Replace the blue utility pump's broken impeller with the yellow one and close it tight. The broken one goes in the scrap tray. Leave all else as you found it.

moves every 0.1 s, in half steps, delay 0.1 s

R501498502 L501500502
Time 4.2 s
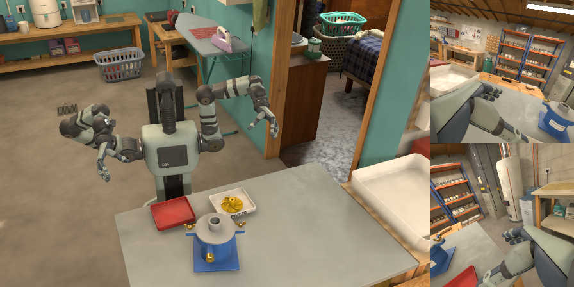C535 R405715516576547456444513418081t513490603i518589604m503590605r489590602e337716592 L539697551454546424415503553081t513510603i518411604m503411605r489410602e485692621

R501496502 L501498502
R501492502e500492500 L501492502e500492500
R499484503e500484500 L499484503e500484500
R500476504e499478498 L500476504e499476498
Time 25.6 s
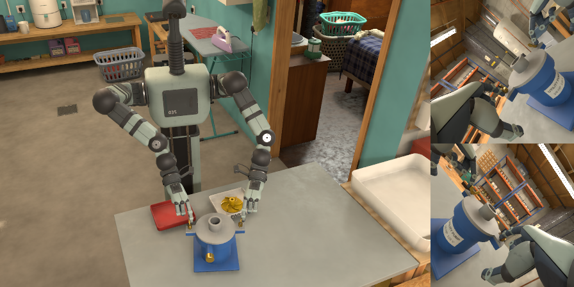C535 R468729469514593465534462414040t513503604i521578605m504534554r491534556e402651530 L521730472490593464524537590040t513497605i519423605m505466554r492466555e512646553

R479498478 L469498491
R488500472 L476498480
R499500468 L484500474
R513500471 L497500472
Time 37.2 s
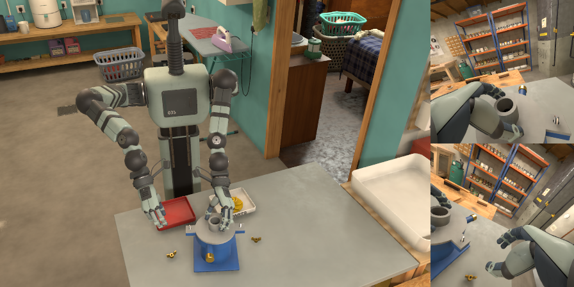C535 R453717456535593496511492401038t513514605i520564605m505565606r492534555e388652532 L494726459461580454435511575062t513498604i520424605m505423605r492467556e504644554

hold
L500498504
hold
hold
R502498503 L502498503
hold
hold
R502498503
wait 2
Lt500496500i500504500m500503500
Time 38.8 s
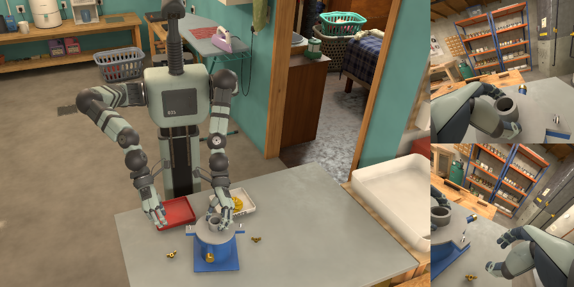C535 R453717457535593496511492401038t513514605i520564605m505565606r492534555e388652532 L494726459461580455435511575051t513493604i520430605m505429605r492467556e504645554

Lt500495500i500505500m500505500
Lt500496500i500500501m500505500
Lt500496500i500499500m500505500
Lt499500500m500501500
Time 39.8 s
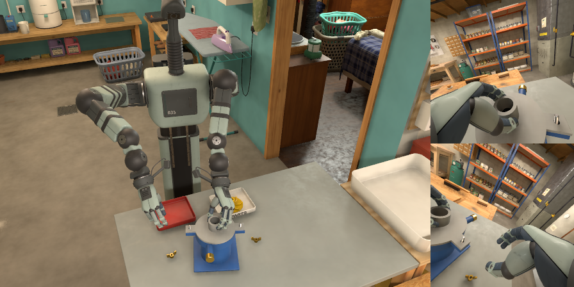C535 R453717456535593496511492401038t513514605i520564605m505565606r492534555e388652532 L494726459461580455435511575036t513484604i520436605m505436605r492467553e504645554

L502478503t502477494m500513496r500500498
L500464504t502474492i498513497m500514495r500500498
L500456504t503471491i498515497m500516495r500500498
L503454505t503469490r500499498
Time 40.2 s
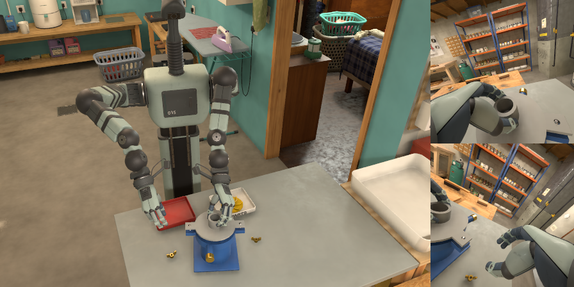C535 R453717456535593496511492401038t513514605i520564605m505565606r492534555e388652532 L494721459461580455435511575036t513485604i520436605m505436605r492467550e504642556

R508498505 L509456511r500499498
R521498508 L523466521
R543496513 L540480534
R566492520 L558490549r500499499
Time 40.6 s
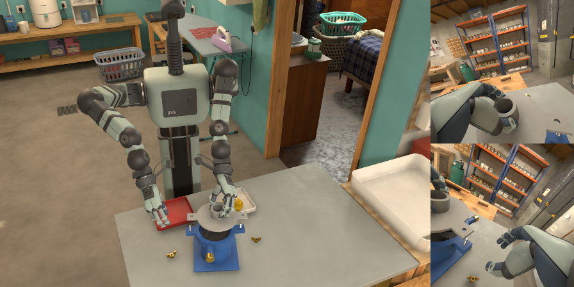C535 R456717457535593496510492401038t513514605i520564605m505565606r492534555e389652532 L497714462461580455435511575036t512485605i520437605m505436605r492466548e506636559

R583492524 L568496557
R591492526 L570496560
R592492523 L570498560
R586496518 L568498561
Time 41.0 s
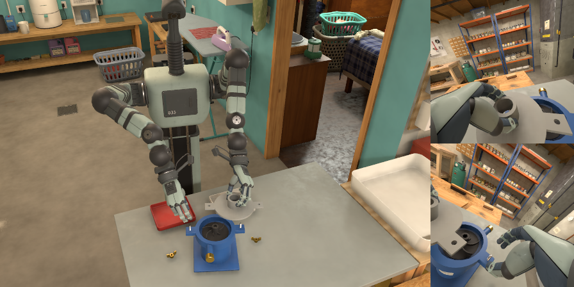C535 R474715461535594496511492401038t513514605i520564605m505565606r492534555e402651531 L512713474461580454435511575036t512485605i520437605m505436605r492465547e515630565

R574500506e576524498 L566498561
R563506492 L563498557
R547510485 L552498546
R530506488 L534498533
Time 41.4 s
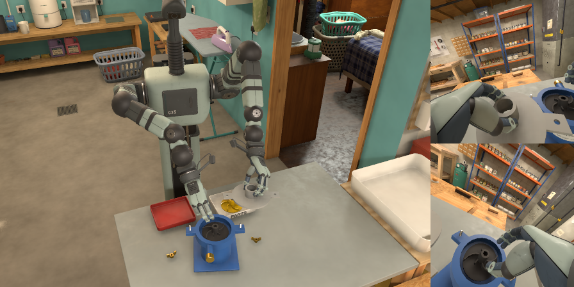C535 R490716460535594496511492401038t513514605i520564605m505565606r492534555e418654531 L527714486461580454435511575036t512485605i520437605m505436605r492465547e526625573

R513502494 L517498520
L504496510
R496496500
R496496500
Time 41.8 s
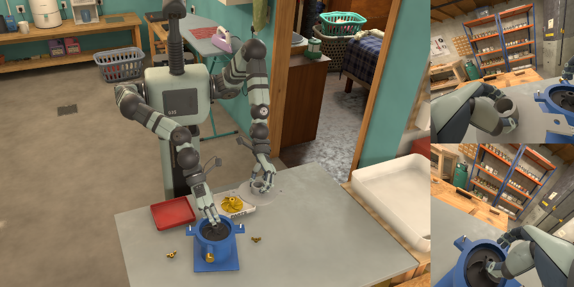C535 R494717459535594496511492401038t513514605i520564605m505565606r492534555e424657531 L531714489461580455435511575036t512485605i520437605m505436605r492465547e530624575

hold
hold
hold
R493498504 L496496500
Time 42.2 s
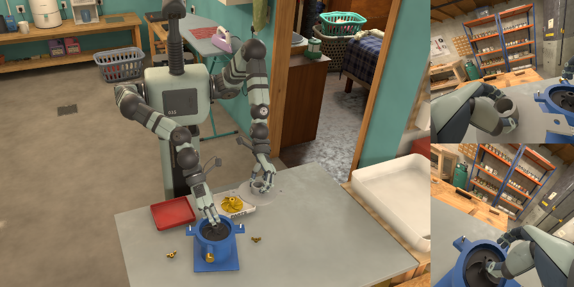C535 R494717458535594496511491401038t513514605i520564605m505565606r492534555e424657532 L531714489461580455435511575036t512485605i520437605m505436605r492465547e530624576

hold
hold
L498496504
hold
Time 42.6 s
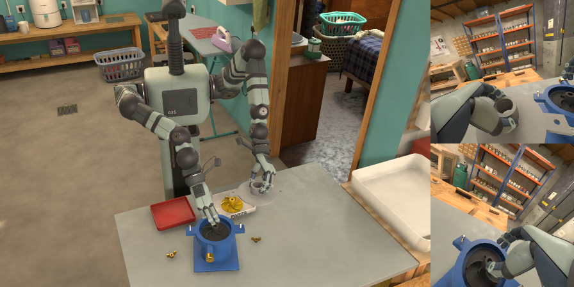C535 R493717458535594496511491401038t513514605i520564605m505565606r492534555e424657531 L530714489461580455435511575036t512485605i520437605m505436605r492465547e530624575

R498500504
R498508504
R497520502
R497530502
R498536501502500499500
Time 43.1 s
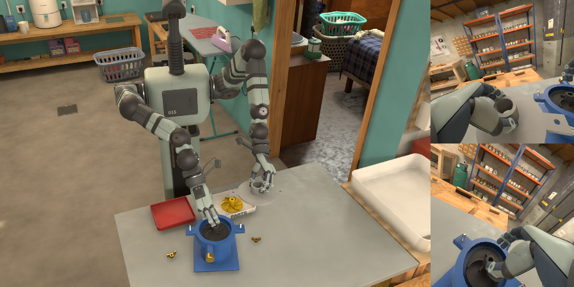C535 R493719458535594496511491401038t513514605i520564605m505565606r492534555e424658531 L530714489461580455435511575036t512485605i520437605m505436605r492465547e530624575

R498534501
R498528504
R498520504
R496514505
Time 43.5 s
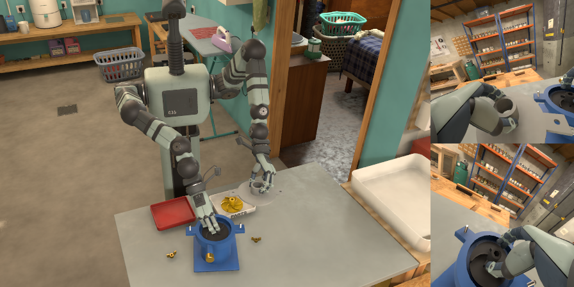C535 R493727458535594496511492401038t513514605i520564605m505565606r492534555e424662530 L530714489461580455435511575036t512485605i520437605m505436605r492465547e530624575

R498508504
R497502502 Lt505469490r500499499
hold
hold
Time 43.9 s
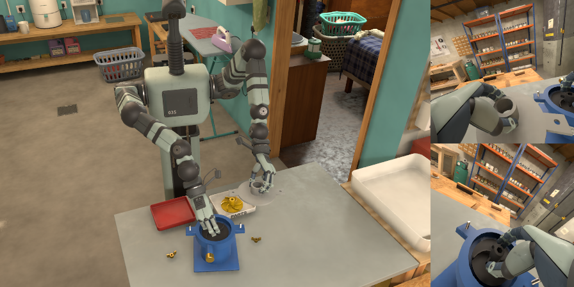C535 R493729458535594496511492401038t513514605i520564605m505565606r492534555e424664530 L530714489461580455435511575036t512485605i520437605m505436605r492464547e530624575

hold
hold
R497496502
hold
hold
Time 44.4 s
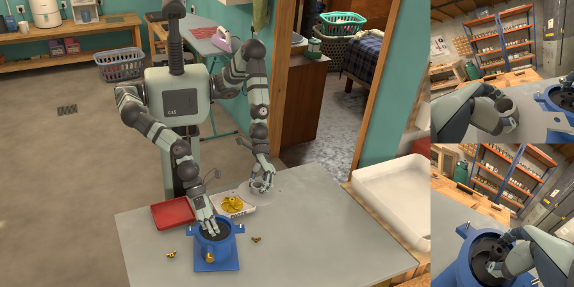C535 R493729458535594496511492401038t513514605i520564605m505565606r492534555e424664530 L530714489461580455435511575036t514485605i520437605m505436605r492464546e530624575

hold
Rt500504500i500496500m500496500
Rt500505500i500495500m500494500 Lt502469490i498516496
Rt500505500i500495500
Rt500505500i500495500m500494500
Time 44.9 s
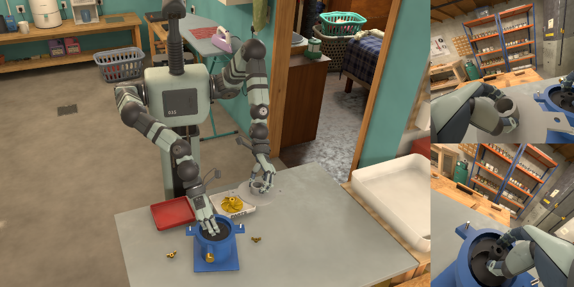C535 R493729458535594496511492401030t513518605i520561605m505561606r492534555e424664530 L530714489461580455435511575036t513485605i519437605m505436605r492464546e530624575

Rt500504500i500495500m500494500
Rt500504500i500495500m500494500
Rt499504500i500495500m500494500
Rt499504500i500495500m500499499
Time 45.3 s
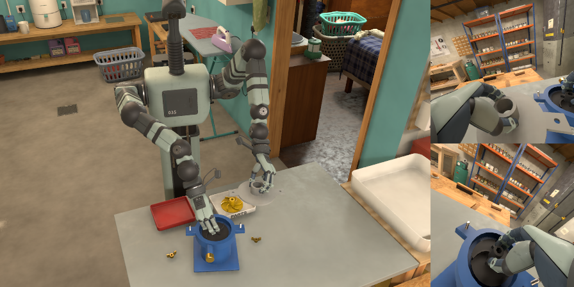C535 R493729458535594496511492401020t513522605i520555605m505555606r492534555e424664530 L530714489461580455435511575036t513485605i519437605m504436605r492464546e530624575

Rt500504500i500495500m500499499
Rt500504499i499497499m500495498
Rt501514496i498493498m499490497r500500498
Rt502518494i498491497m499489496
R496494505t502518493i499490496m499489495r500500497
R496488505t502518493
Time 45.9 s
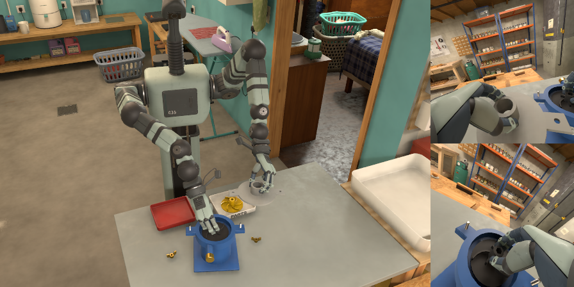C535 R493729458535594496511492401014t512526604i520553606m505553606r492534553e424664530 L530714489461580455435511575036t513485605i519437605m504436605r492464546e530624575

R498476504t502519493i498489496m500488495r500500498
R498458504t503521492i497488496m500487495r500500498
R496444505t504523491i497488495m500487494r500500498
R497450507r500500498
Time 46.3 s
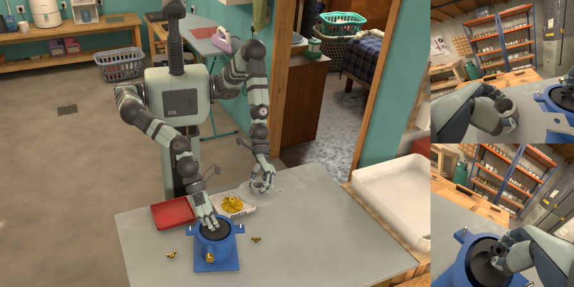C535 R493723458535594496511492401013t512526604i520552605m505552606r492534551e424661530 L530714489461580455435511575036t513485605i519437605m504436605r492464546e530624576

R493458507t502516494i499491497m500491496r500500498
R485462514m500492496r500501498
R468470532500502500500r500501498
R451482554
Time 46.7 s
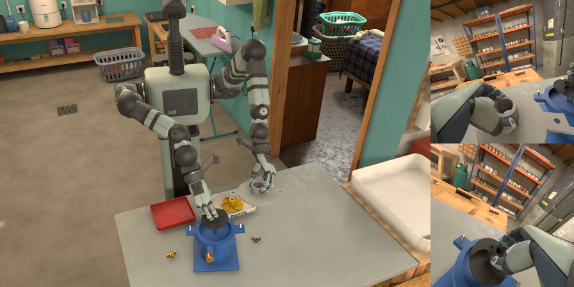C535 R491715460535594496510492401013t513526604i520553605m505552605r492534549e422655532 L530714488461580455435511575036t513485605i519437605m504436605r492464546e530624575

R437492569498502501500e420470500
R431496575498504501500t502516495r500501499
R431500575t502518494i498490497m500491496
R433502574501502502500t502520492i498488496m500490495
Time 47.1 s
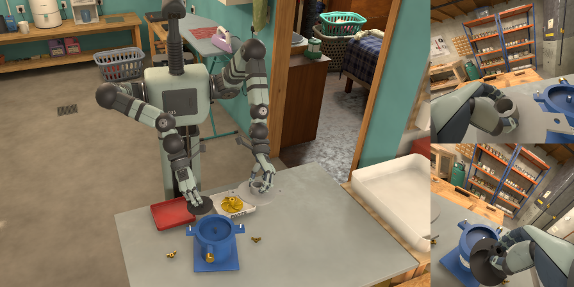C535 R478713475535593494508491401013t513526604i520553605m505552605r492535547e405647533 L530714489461580455435511575036t513485605i519437605m504436605r492464546e530624575

R436516572501504502500t502523491m500489495r500501500
R442534566i498487495
R449550558501502502500t502519493i498489496m500490496
R451564554501504502500t501515495i499491497m500492497e469528491
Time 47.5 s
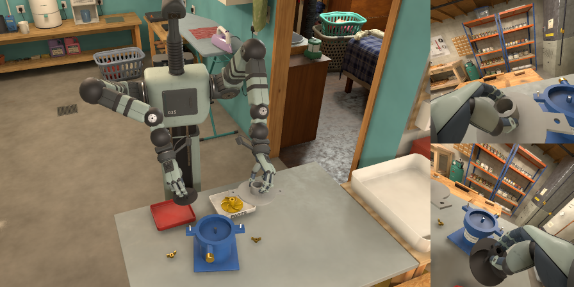C535 R465719490535594494506491401013t513526604i520552605m505552605r492536547e391644535 L530714489461580455435511575036t513485605i519437605m504436605r492464546e530624575

R454572552
R456574551500502500500
R462574545500502500500i498491497
R470572535501502502500
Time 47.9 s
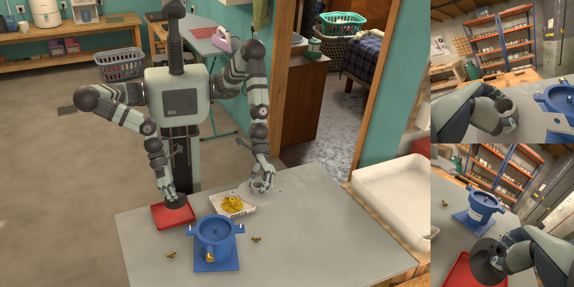C535 R456734501534594494503492400013t513526604i521552605m505552606r492536547e385650534 L530714489461580455435511575036t513485605i519437605m504436605r492464546e530624575

R481568523
R492564510
R498554504
R499540503e496540490 Lt502469489i499515496m501515495
